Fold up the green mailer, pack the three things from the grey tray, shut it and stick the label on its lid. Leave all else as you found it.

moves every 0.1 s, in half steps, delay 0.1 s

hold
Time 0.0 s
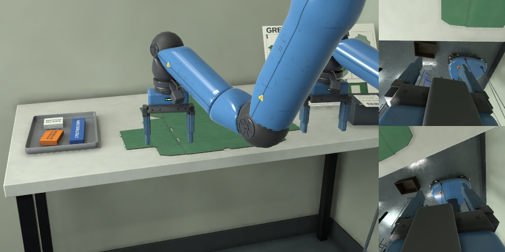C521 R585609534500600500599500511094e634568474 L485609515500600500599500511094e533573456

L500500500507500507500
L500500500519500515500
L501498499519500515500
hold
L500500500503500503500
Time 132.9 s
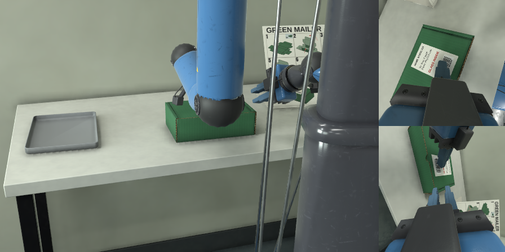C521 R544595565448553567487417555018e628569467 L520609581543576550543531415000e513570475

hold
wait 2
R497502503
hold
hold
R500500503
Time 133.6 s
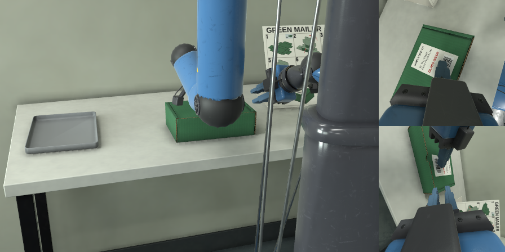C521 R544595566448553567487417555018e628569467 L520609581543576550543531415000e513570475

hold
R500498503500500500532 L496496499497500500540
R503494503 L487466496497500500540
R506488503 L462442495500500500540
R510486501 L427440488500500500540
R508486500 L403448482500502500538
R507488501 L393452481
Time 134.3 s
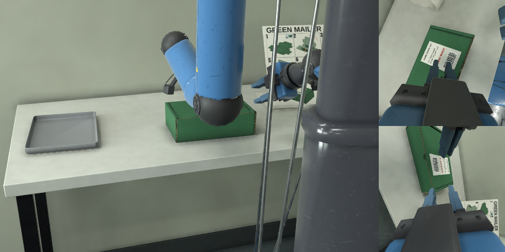C521 R545593566448553567487417555041e628569467 L511599580543576549543530415026e512570477

L399460483
R501498501 L417470487
L446480491
L477490495
hold
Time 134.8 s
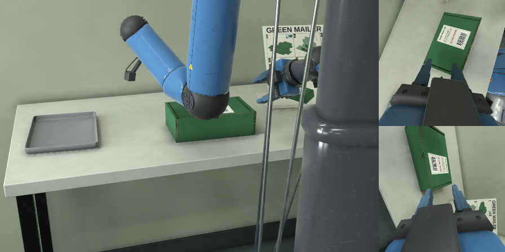C521 R546592566448553567487417555050e628569466 L488589575543576549543531415050e507569484

hold
hold
hold
hold
L499500501
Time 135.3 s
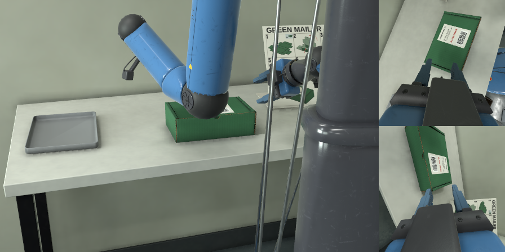C521 R546592566448553567487417555050e628569466 L488589575543576549543530415050e506569485

hold
hold
hold
hold
hold
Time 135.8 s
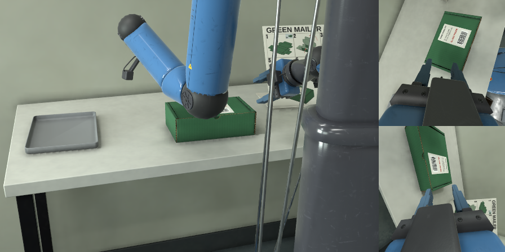C521 R546592566448553567487417555050e628569466 L487589575543576549543530415050e506569485

hold
hold
hold
hold
hold
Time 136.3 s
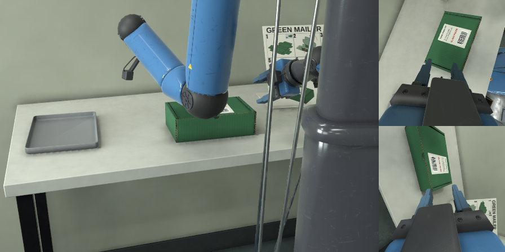C521 R546592566448553567487417555050e628569466 L487589575543576549543530415050e506569485

done
